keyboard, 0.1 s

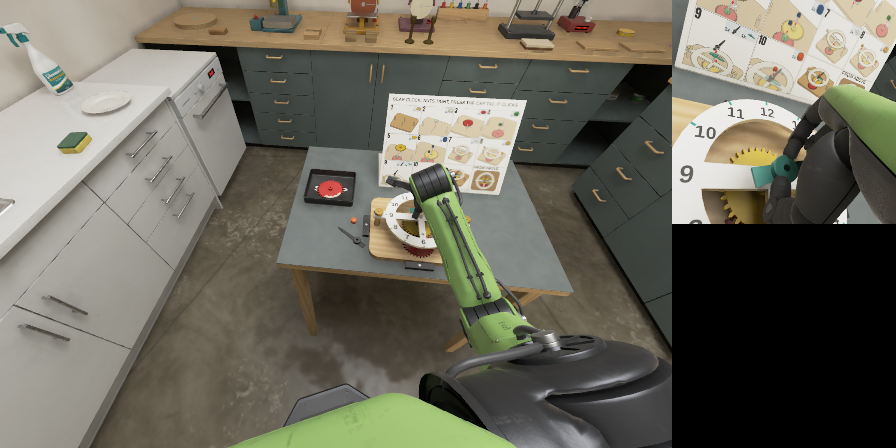R 236 562 482, 0 100 0, 56 0 83, 10, tips 18 29 107, 18 63 108, 7 45 62, -10 42 56. Base. Camera 669, 0 79 61, 100 0 0

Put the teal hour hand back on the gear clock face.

> d5 f1 w1 e1 x10
